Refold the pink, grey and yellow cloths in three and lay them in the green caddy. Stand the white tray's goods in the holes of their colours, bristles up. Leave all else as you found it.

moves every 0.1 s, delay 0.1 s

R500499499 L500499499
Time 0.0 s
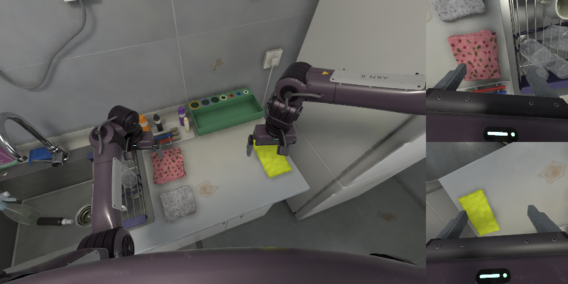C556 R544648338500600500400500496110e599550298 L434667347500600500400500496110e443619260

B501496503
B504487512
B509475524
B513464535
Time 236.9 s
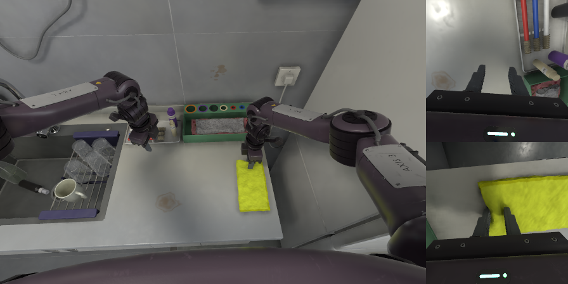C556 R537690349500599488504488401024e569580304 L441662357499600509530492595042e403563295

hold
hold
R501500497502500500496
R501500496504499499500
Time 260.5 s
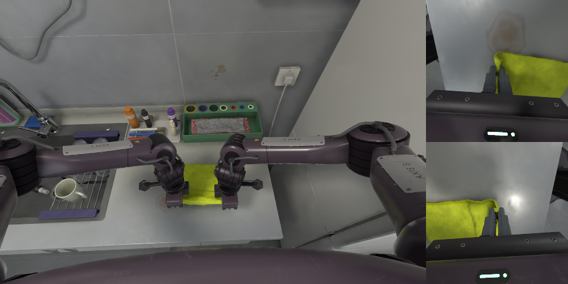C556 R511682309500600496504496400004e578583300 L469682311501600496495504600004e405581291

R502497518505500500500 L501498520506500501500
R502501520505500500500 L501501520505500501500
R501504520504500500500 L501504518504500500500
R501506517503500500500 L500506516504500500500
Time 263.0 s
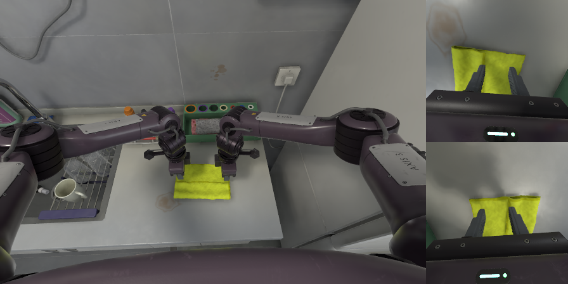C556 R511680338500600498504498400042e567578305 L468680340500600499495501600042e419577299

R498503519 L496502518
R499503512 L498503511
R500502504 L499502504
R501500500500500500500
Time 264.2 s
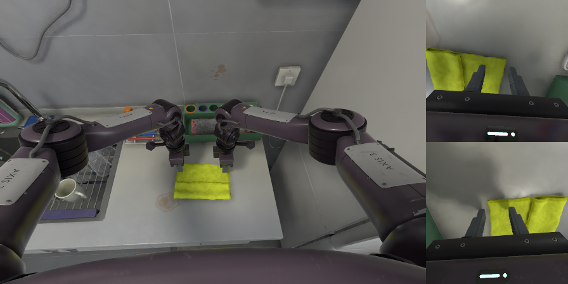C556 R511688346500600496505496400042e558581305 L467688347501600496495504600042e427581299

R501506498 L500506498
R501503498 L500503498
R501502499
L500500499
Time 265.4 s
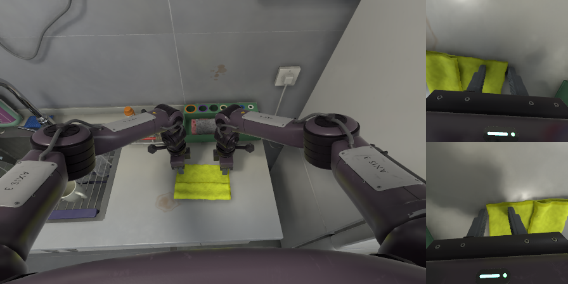C556 R511691344500600495505495400034e557582304 L467691346500600495496505600038e428582299

R501500495501500500496 L500499495502500500500
R501499495502500500500 L500499495502500500496
R501500495502500500496 L500499496
R500500495 L500500496501500500496
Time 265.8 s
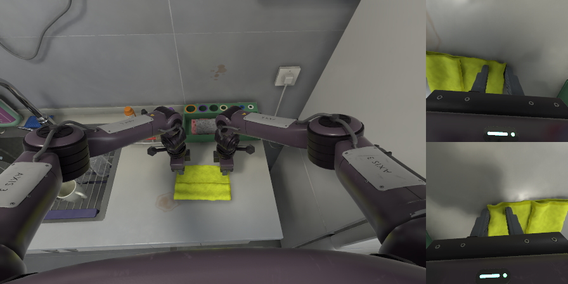C556 R511691343500600497505497400026e560583304 L467690344500600497496503600030e425582298

R501500496502500500496 L501500495502500500500
R501500496 L500499496502500500496
R501500496501500500496 L500500497
L500500498500500500496
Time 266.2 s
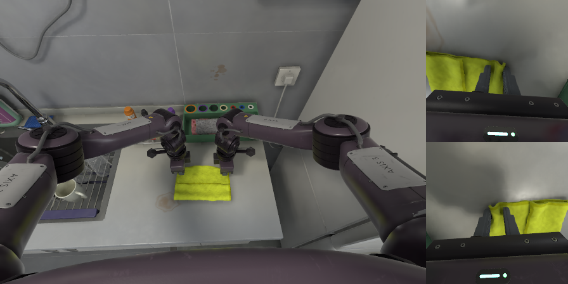C556 R511691342500600499505499400018e562583304 L467690343500600499496501600021e423582298

R501500499500500500496
L500500499500500500496
R501500500500500500496
L500500499500500500497
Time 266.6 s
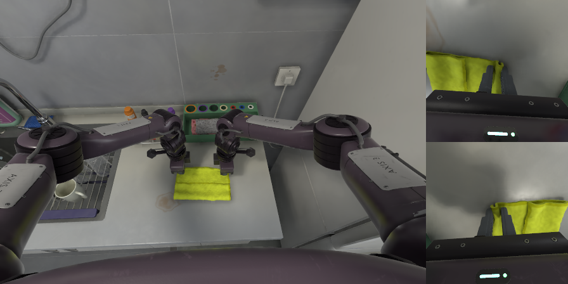C556 R511691342500600498505498400011e562583304 L467690343500600499496501600014e423582298

R501500499500500500497
L500500499500500501497
hold
L500500500500500500497
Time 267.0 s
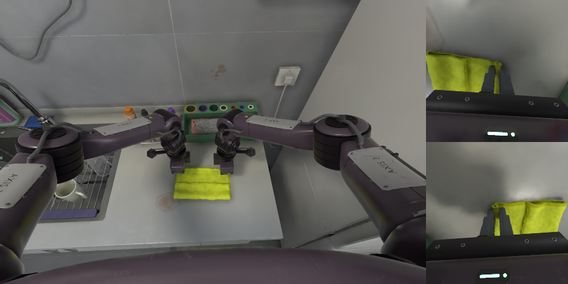C556 R511691342500600498505498400008e562583304 L467690343499600498496502600008e424582298

R500500499501500500497
hold
R501500499
L499499499501500500500
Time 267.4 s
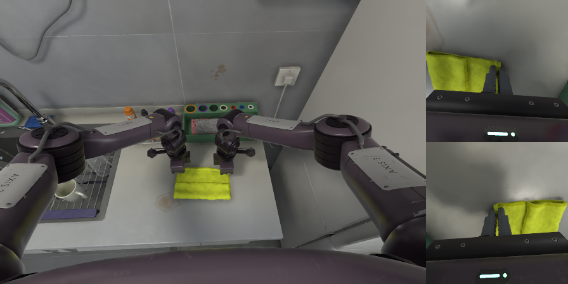C556 R511690342500600499505499400005e562583304 L467690343500600498496502600004e424582298

R501496498501500500500 L500496498502500500500
R501492497502500500500 L500492497503499500500
R501488495503500500500 L500488495504499500500
R501486493504500500500 L500486493505500500500
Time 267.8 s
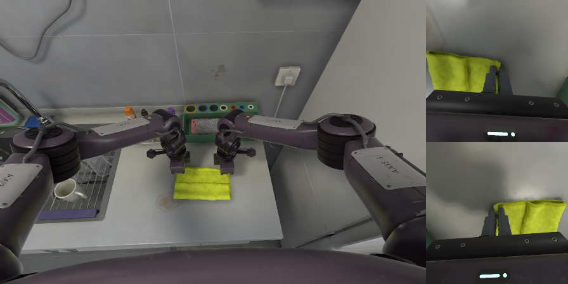C556 R511688340500600502505502400004e566581304 L467687342500600503495497600004e419581297

R501485489506500500500e514492501 L500485489506500500500
R501485487507500500500 L500485486506500500500
R500488485507500501500 L500489485507500500500
R500493483506500501500 L500493483507500501500
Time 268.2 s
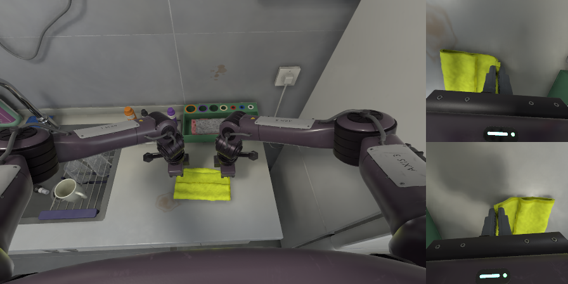C556 R511682336499599512505512401004e574579304 L467682337500599513495487599004e410579294

R500496482507500500500 L500496481507500501500e487497494
R499498481507500500500 L500498481507500500500
R499501481507500500500 L499500481507500500500
R500504482506500500500 L499504481506500500500
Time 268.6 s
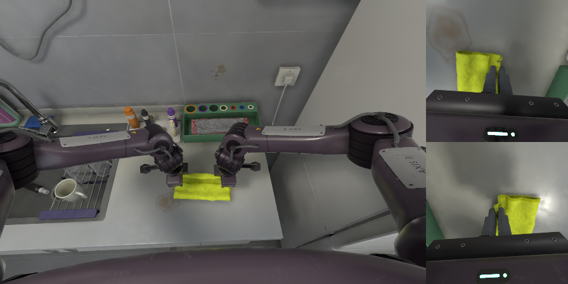C556 R510681328499597522505522403004e578580302 L466681329499597523495477597004e404578291

R500506484505500501500 L500506484505500500500
R500507487505500501500 L500507487505500501500
R500507490504500500500 L500506490504500501500
R500505492503500500500 L500505492503500500500
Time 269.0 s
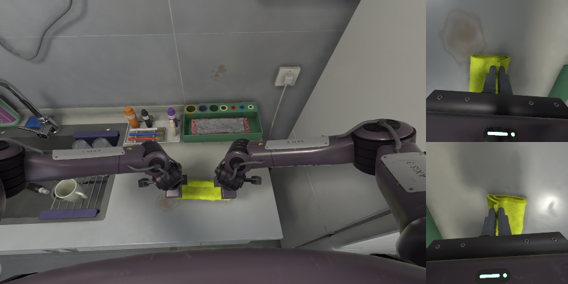C556 R510684322499596529505529404004e579582300 L466684324498595530495470595004e401580288

R500503496 L500503495
hold
hold
R500499499
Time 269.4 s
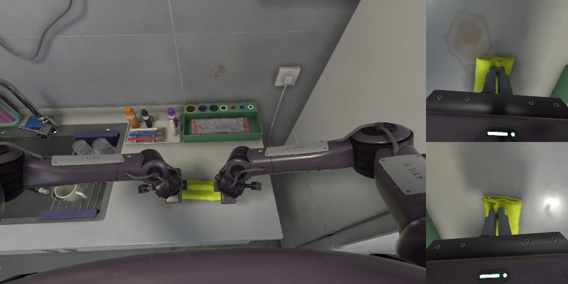C556 R510685321499595530505530405004e580583299 L466685323499595531495469595004e401581287

hold
L500500499499500500500
R500499498499500500512 L500500499498501500512
R500499496498500500500 L501500497498501500500
R500499495497500500524 L501499495498500500524
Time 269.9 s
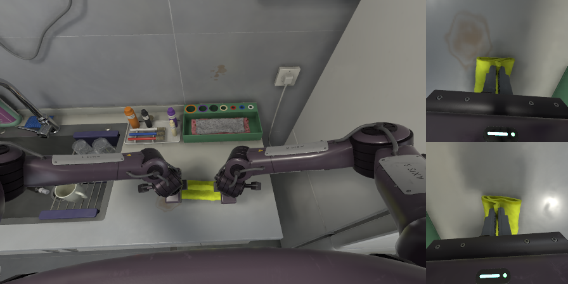C556 R510685321498596529505529404004e579583299 L466685322499596529496471596004e401581288

R501499493497500500500 L501499493497500500500
R501499491496500500519 L501499492496500500524
R501499488494500499500 L501499488494500500500
R501498485492500499500e496499503 L501498484491500500500
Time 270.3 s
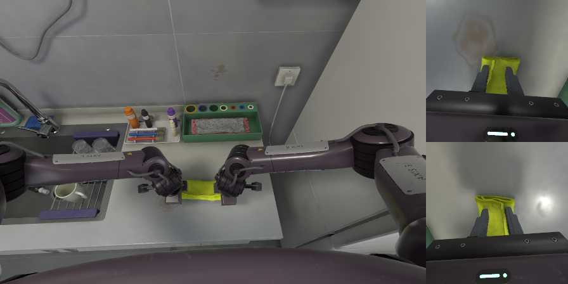C556 R510685317499597522505522403030e579583299 L466685319499597522496478597029e401581288

R501495483490500500500 L501495483490500500500
R501491483489500500506 L501491484490500499506
R501488487490500499500 L501488486490500499500
R501485491491499499504 L500485491491501500504e504491507
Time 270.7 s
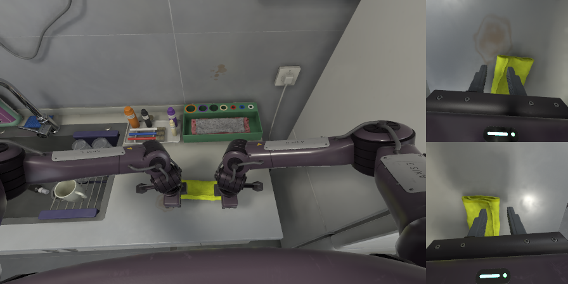C556 R511681311499600507505507400036e579582300 L467681312500600507496493600035e402580288

R501483498493494499500 L499483498493507500500
R501484504496489499500 L499483504496511500500
R501490504499491500500 L499489504499508500500
L499496501500503500500
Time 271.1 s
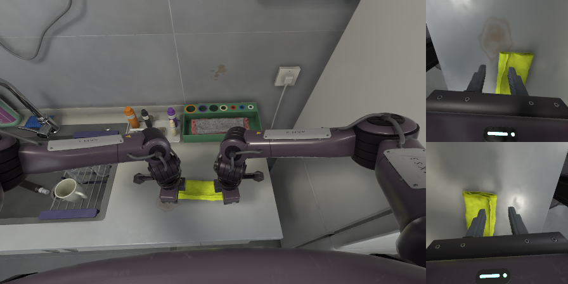C556 R511675311500600500516500401040e579578302 L466675313500600501507499600039e402576290

hold
hold
R498506504500506500500 L503506505500498501500
R496513510500512500500 L504514511500497501500
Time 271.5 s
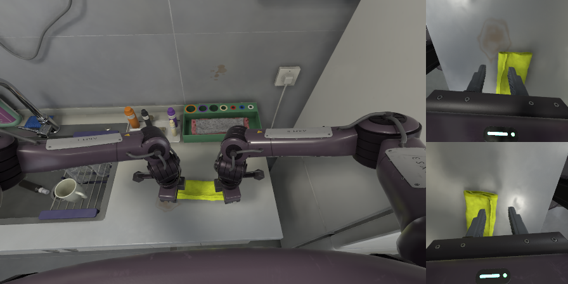C556 R511676312500600500513500401040e578579302 L466676314500600500506500600039e403577291

R497518509500513500500 L503519511500498500500
R498520505500512500500 L501520507500499500500
R499517501500508500500 L500517501
R500513496 L500512497
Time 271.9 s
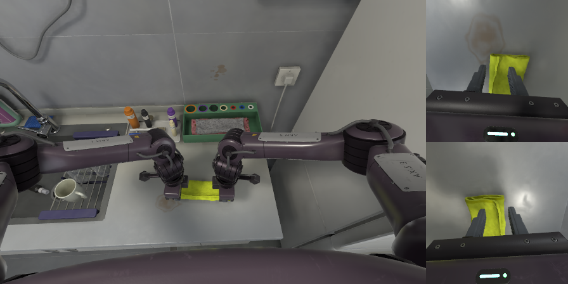C556 R509685315500600500496500400040e575584300 L467685317500600500504500600039e407580291

R500508492 L500508492
R500505489 L501505489
R501503488 L501503487
R501502487 L501502487
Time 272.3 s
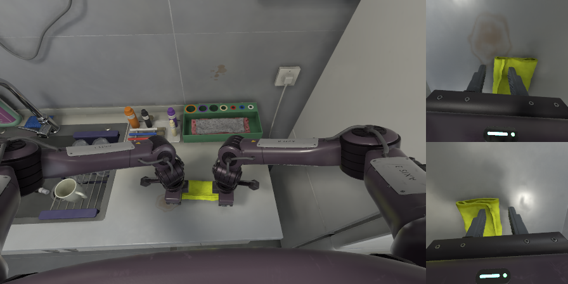C556 R509688311500600500496500400040e576586299 L467688313499600500504500600039e406582290

R501502489 L501502489
R501502491 L500502491
R501501494 L500501494
R501500497
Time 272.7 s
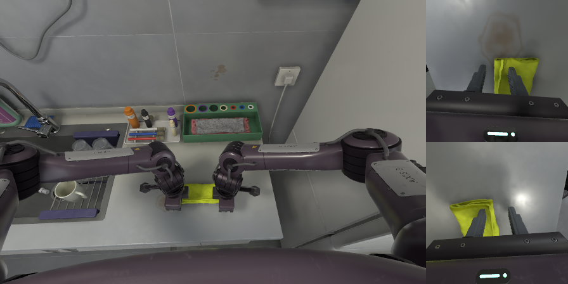C556 R510689308500600500496500400040e576587299 L467689310499600500504500600039e406583289

hold
R501499499 L500498499
R500494499 L500493499
R500488500 L500488501
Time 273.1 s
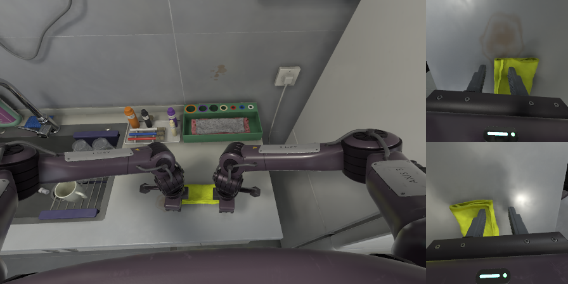C556 R510687307500600500496500400040e577586299 L467687309500600500504500600039e405583289

R500482504e500490506 L500483504
R500479507500499500500 L500479507500501500500
R501479509500494500500 L498479509500505500500
R503482509500490500500 L497482509500508500500e499486506
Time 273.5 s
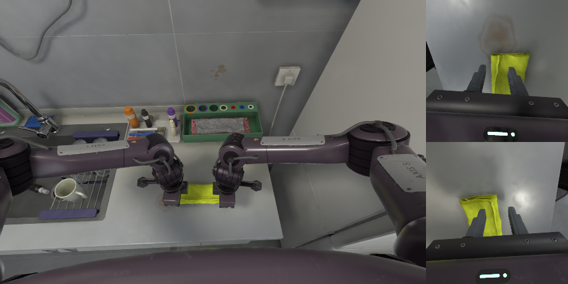C556 R510678311500600500502500400040e578582301 L467678313500600500509500600039e404579290

R502489506500493500500 L498489505500506500500
hold
hold
hold
R502500499500497500500 L500500499500503500500
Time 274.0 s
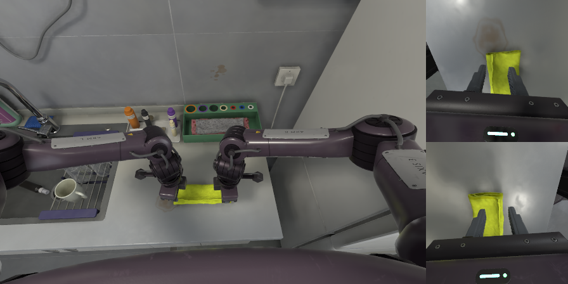C556 R510677312500600500506500400040e578580302 L466677314500600500513500599039e403576291

R502500500500494500500 L499500500500505500500
R503499501501491501500 L499499501500507499500
R503499501501489502500 L498499500501510499500
R503499501501487502500 L497499500501512498500
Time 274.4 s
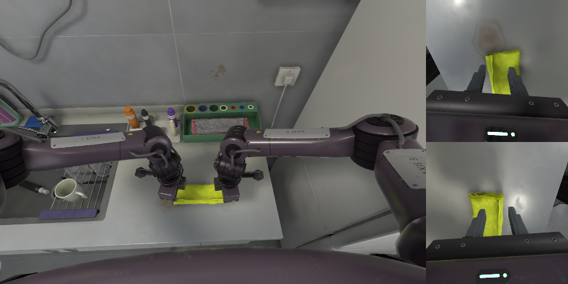C556 R512677313499600500517501401040e580579301 L466677315501600500522500598039e402576291

R503499501501485501500 L497499500501513498500
R503499502501485501500 L498500500501513498500
R503500502500486502503 L498500500500513499503
R503500501500485502500 L498499501500513499500
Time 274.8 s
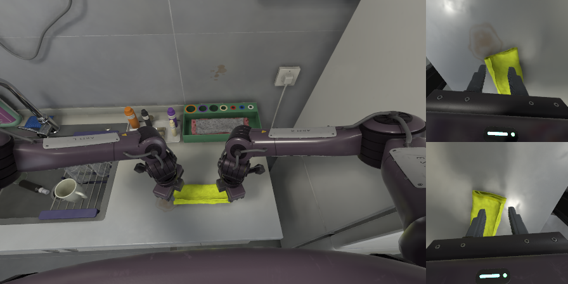C556 R513677314497600501538502408040e582577301 L465677315504600501541498591039e400574290

R503499502501485502500 L499499501501513498500
R502499502501486502500 L499499500501513498500
R501499501501486501500 L499499500501512499500
R501500501501485501500 L499500501501513499500
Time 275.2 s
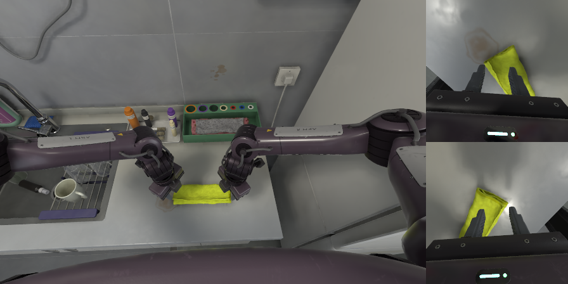C556 R514677315494600501560504420043e583575301 L464677316506600501560496580042e399573290

R501500501501485502500 L499500501501513498500
R501500501501485502500e500493503 L500499500501513498500
R500499501501485501500 L501499500501513499500
R499499501501486501500 L500500500501513499500e501495503
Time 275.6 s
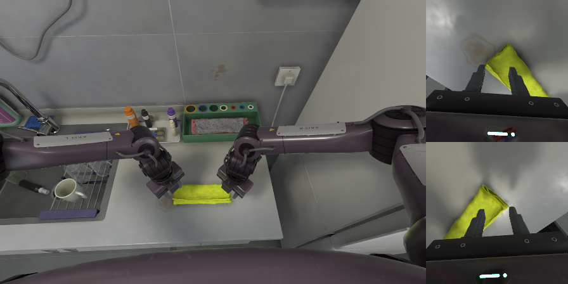C556 R514677316492600500575507434043e584572302 L464677316508600501573493567042e398571290

R500500501501486502500 L500501500502513498500
R500502501502485502500 L501501501502513498500
R500502501502485502500 L501502500502513499500
R499502501502486501500 L501502500502513499500
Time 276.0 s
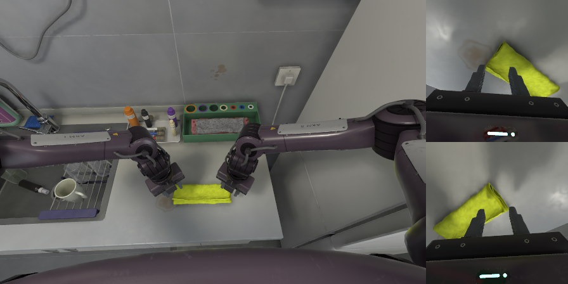C556 R514677317489599500588510453043e584571303 L464677317511599501585490551042e398570290

R500503501502486501500 L500503500502513499500
R500504501502485502500 L500503501502514499500
R499504502502485502500 L501503500502514498500
R499504501502486501500 L502504500502513498500
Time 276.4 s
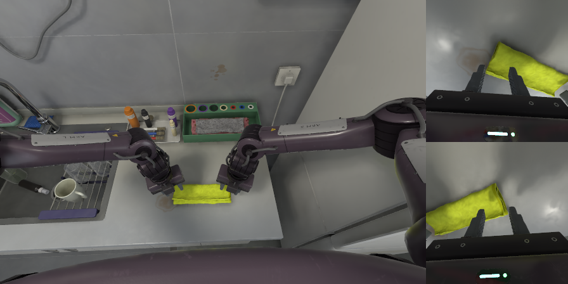C556 R513679318487599500597513478043e584570303 L464679317514599502595486529042e398569290

R499504500502486501500 L501504500501513499500
R499504501502486501500 L501504500501512499500
R499504501501488501500 L501503500502510499500
R499503500501491501500 L502503499502508499500
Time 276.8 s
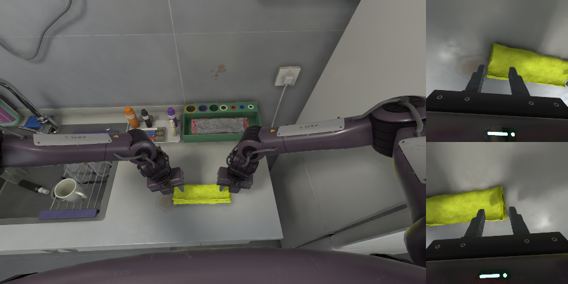C556 R513681318485599500599515496043e582570304 L464681318515599501598485513042e399569291

R499501499501493501500 L502502499501507499500
R500500499
hold
hold
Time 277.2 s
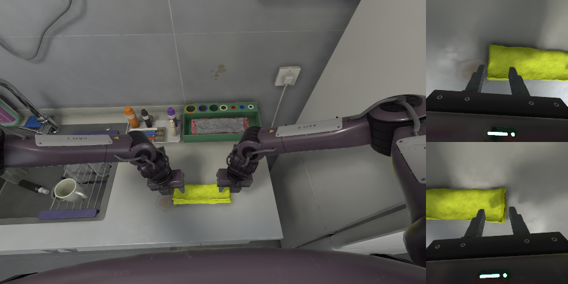C556 R512682319484599499599516505043e582570304 L465682318516599501599484505042e399569291

R500508499 L499507500
R500515499 L499514500e507505503
R500515499 L500515499
R500512500 L500512499
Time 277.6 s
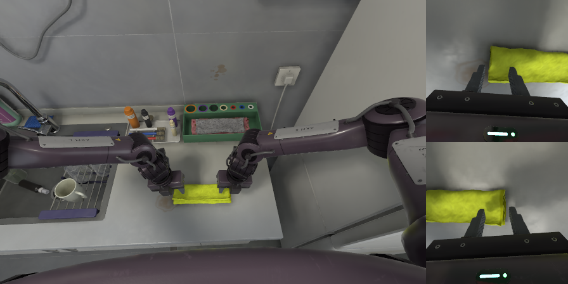C556 R512687319485599499599515504043e580573304 L465687318516599501599484505042e401571292

R501509499 L500508498
R500504499 L500504499
R500502499 L501502499
L501501499
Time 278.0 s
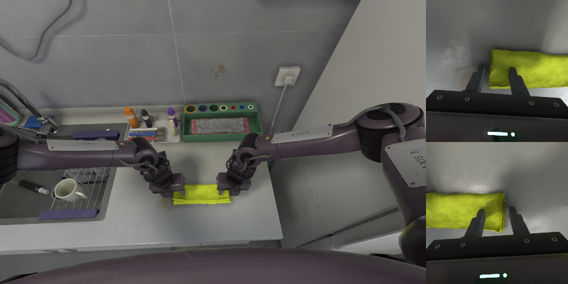C556 R512690319484599499599516504043e579574303 L465690318516599501599484505042e402573292

L500500499
hold
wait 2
R499501499500499502496 L501500499500500499496
R498501499500499503500 L503500499500500498500
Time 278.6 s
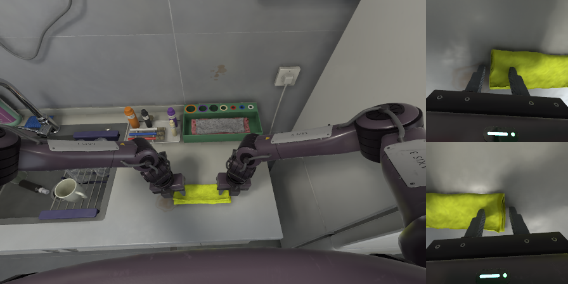C556 R512690319484599499599516505043e580574303 L465690318517599501598483505042e402573292

R496501499 L504500499500500498500
R495501499500500502500 L505501499500500498500
R494501499 L506500500
R496500499500500501496 L507500500
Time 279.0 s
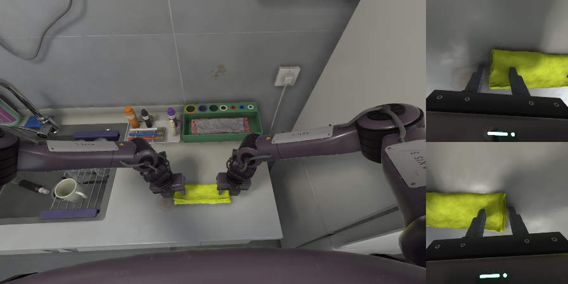C556 R511690319482598499598518505039e580575303 L466690318519598501598481505042e402573292

R495500499 L505500499
R497500499500500500496 L504499499500500500496
R496499499 L504499499
R497499499500500500496 L502499499500500500496
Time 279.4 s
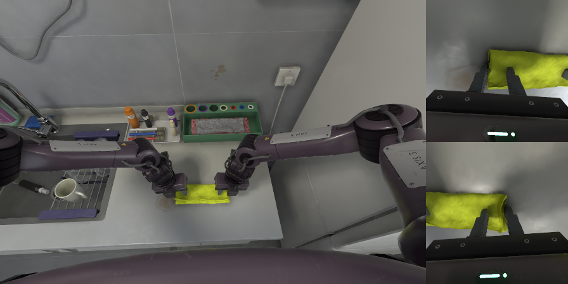C556 R509690319482598499598518505031e579575303 L468690318519598501598481505034e402574292

hold
R500500499500500500496 L501499499500500500496
Re497498502
R501499499500500500496 L500500499501500500496
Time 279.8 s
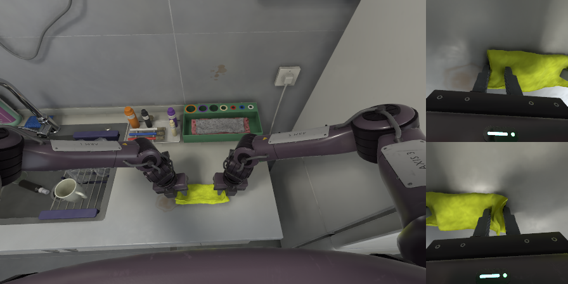C556 R509690319482598499598518505023e578575304 L468690318519598501598481505027e403574292

hold
R501500499500500500496 L500500499500501500496
hold
R501500499500500500496 L500499499500500500496
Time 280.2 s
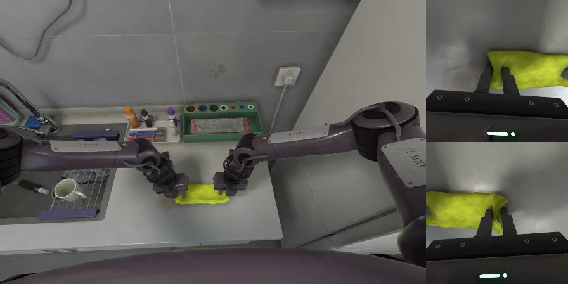C556 R509690319481598499598519505016e578574304 L468689318519598501598481504019e403574292

hold
R500500499500500500497 L500500499500500500496
hold
R501500499500500500497 L500500499500500501497
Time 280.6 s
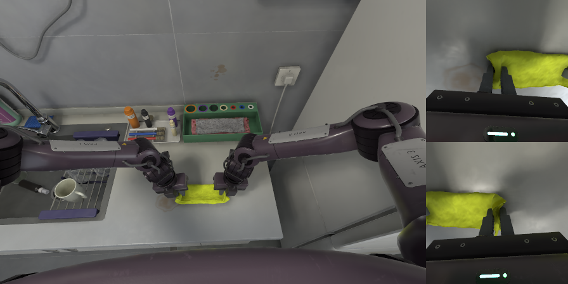C556 R509690319481598499598519505010e578574304 L468689318519598501598481504012e402574292

hold
L500500499500500500497
hold
hold
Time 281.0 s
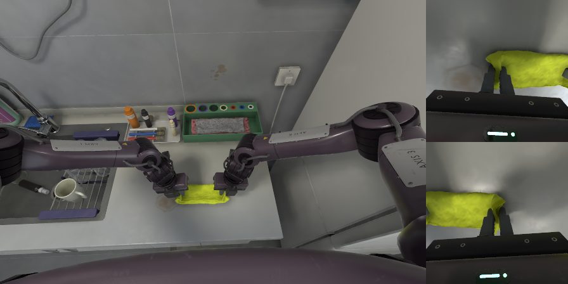C556 R509690319481598499598519505009e578574304 L468689318519598501598481504009e402574292

hold
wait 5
R500493500501501500500 L500493500
R501486501 L500486501501499501500
R501479502502501500500 L502481502502499501497
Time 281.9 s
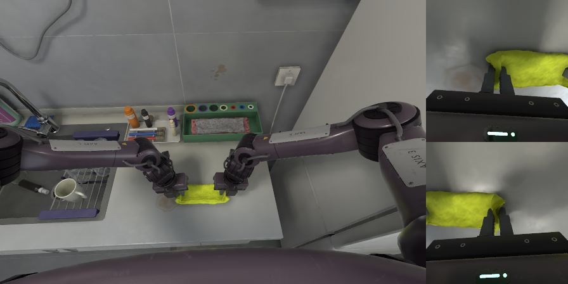C556 R509687319481598500598519505008e580573304 L468686318519598502598481505008e402572292

R501476504503501500500 L503477504502499500500
R504474510503501500500 L505474510503499500500
R506474516503500500500 L507474515503499500500
R509475522504500500500 L509475520503499500500
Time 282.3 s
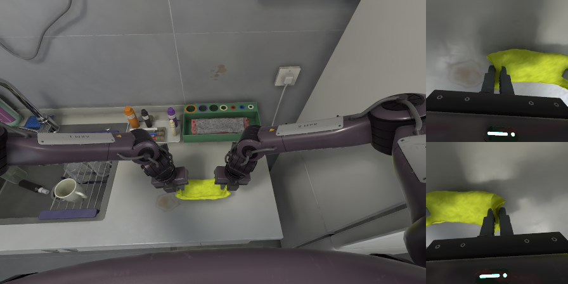C556 R510677323481598504598519504008e584566304 L470677322519598505598481505006e400567293

R510477526504501500500 L510477524504500501500e510488510
R511480528503501500500 L510479525504500501500e512488511
R510481528504501500500 L510481526504499500500
R509482528505501500500 L509483527504499500500
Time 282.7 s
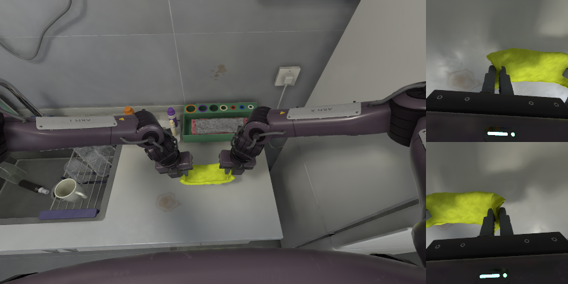C556 R515666336481598510598519504008e587560303 L475666334518598512598481505006e404562296

R509484528505501500500e501489501 L508484527505499501500
R509485529505501500500e501488501 L509484528505499501500
R509486529505501500500 L509486530505499500500
R509487531505501500500 L509487531505499500500
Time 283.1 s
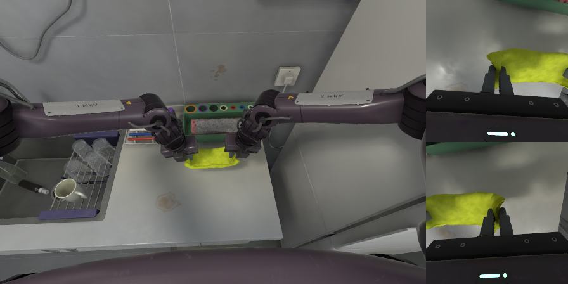C556 R519660349481597518598518504008e588556304 L479660347517597519598481505006e409560299

R509487532505501501500 L509487532505499500500
R508488532505501501500 L508488532505499500500
R508490531504501500500 L507490532505499500500
R506492531504501500500 L506492531505499500500
